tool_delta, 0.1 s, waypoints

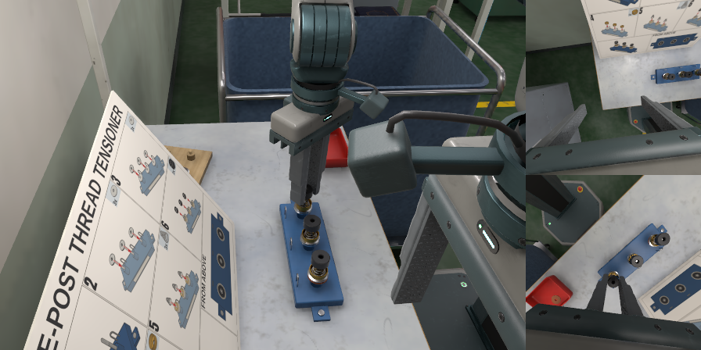R 80 480 515, 1 100 0, -71 0 -70, 25. L 137 310 142, 0 100 0, -11 0 99, 128. Base. Camera 555, 2 66 75, 100 -2 0

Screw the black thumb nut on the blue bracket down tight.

R499500501500500530476 L501500500500500500500 B500500500
